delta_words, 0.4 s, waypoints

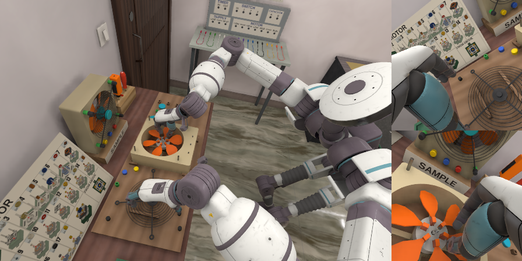R -66 771 663, -2 100 7, -94 -5 34, 10, tips 22 36 154, 23 77 156, 9 56 79. L -52 680 274, 0 100 0, 98 0 -18, 119, tips 22 14 152, 30 -130 154, 6 -130 154. Base. Camera 1697, 8 74 66, 99 -11 0

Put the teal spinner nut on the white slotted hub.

R left 10 up 50 away 30 ccw 11 open 11t500492499i499510499m500498509 L near 1 ccw 1 B499500500
